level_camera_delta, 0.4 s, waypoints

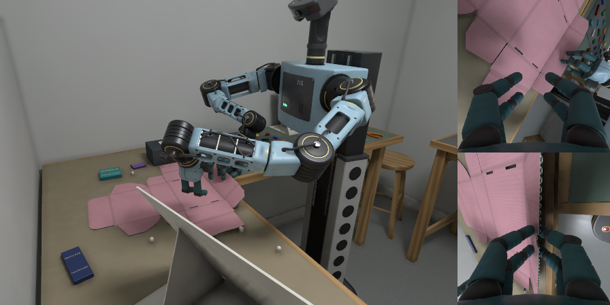R -13 472 963, -48 85 -23, 76 53 37, 0, tips 19 -5 130, 19 9 131, -19 9 131, -19 -5 131. L -73 398 764, 18 80 58, 31 -60 74, 34, tips 19 25 131, 19 -25 131, -19 -25 131, -19 25 131. Base. Camera 521, 0 37 93, 100 -1 0

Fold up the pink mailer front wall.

R539423519514499470500t500522485i500463472m500463471r500537471 L535501480526454457501t500501500i500500499 B500500500
